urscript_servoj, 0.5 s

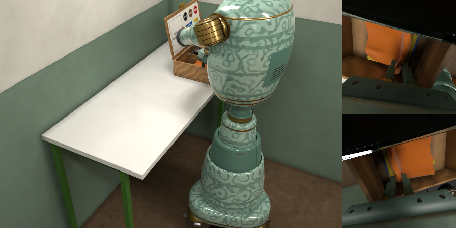R joints 44 55 -75 111 70 -80 -23, 385 -252 58, 17 5 -98, 95 25 17, 18. L joints 67 -22 -109 59 87 -87 42, 362 -158 56, 17 4 -98, -95 -26 -18, 18. Torso joints 421. Base. Camera -809 1352 1075, 57 -59 -57, -72 -69 0
servoj([0.7746, 0.9548, -1.3164, 1.9350, 1.2274, -1.4019, -0.3947]) # right
rq_move(213) # right
servoj([1.1607, -0.3790, -1.9015, 1.0222, 1.5144, -1.5162, 0.7261]) # left
rq_move(213) # left
set_torso([0.421])
set_base([0.000, 0.000, 0.0000])

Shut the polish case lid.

servoj([0.7960, 0.9661, -1.3238, 1.9665, 1.2819, -1.4685, -0.3626]) # right
servoj([1.1762, -0.3743, -1.8749, 1.0503, 1.5611, -1.5476, 0.7340]) # left
set_base([0.000, 0.000, 0.0002])
